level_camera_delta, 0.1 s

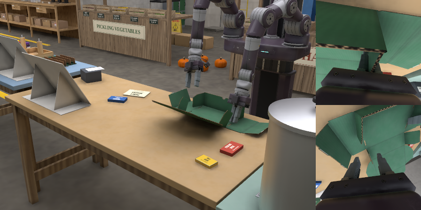R 178 527 1644, -12 85 -51, 68 -30 -67, 50. L 362 643 1444, -27 91 -32, 69 -5 -72, 8. Base. Camera 662, 0 36 93, 100 0 0

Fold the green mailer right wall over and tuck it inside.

R460479528507502516500 L501504499499500500501 B500500500
